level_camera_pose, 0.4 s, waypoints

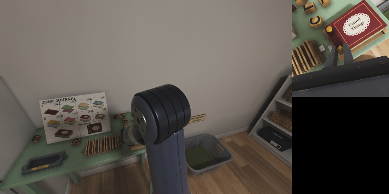R -76 602 486, 1 80 60, 100 1 -3, 17. Base. Camera 696, 0 53 85, 100 0 0
R481650372501580560600501497017 B500500500

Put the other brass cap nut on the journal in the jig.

R481653375501580560600501497000
